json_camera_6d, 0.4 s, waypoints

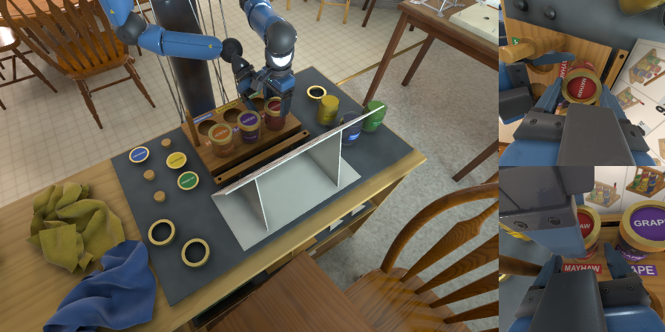R 63 -188 892, 54 82 18, -75 57 -34, 81. L 84 -193 837, 4 54 84, 58 67 -46, 72. Base. Camera 723, -4 -54 -84
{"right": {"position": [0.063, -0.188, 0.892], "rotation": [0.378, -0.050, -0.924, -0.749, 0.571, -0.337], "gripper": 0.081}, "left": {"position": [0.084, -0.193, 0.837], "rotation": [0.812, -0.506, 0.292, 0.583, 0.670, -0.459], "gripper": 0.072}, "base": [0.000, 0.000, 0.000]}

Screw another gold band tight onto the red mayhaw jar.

{"right": {"position": [0.063, -0.187, 0.892], "rotation": [0.378, -0.050, -0.924, -0.749, 0.571, -0.337], "gripper": 0.081}, "left": {"position": [0.084, -0.190, 0.840], "rotation": [0.971, 0.177, -0.159, -0.235, 0.820, -0.521], "gripper": 0.062}, "base": [0.000, 0.000, 0.000]}
